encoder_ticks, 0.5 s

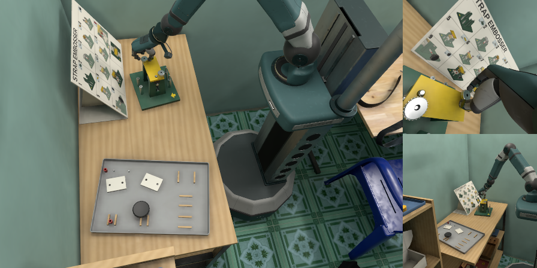R joints 29 37 114 -10 -19, 548 -262 153, -5 -20 -98, 97 -23 0, 16, tips 15 25 124, 15 68 125, 7 44 74. Torso joints 719. Base. Camera 581 617 1083, -17 -46 -87, -97 21 8
2373,2467,3350,1935,1826,16,15,25,124,15,68,125,7,44,74,719,0,0,2048

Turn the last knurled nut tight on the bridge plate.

2374,2470,3350,1932,1826,12,15,30,124,15,64,125,7,44,74,719,0,0,2048
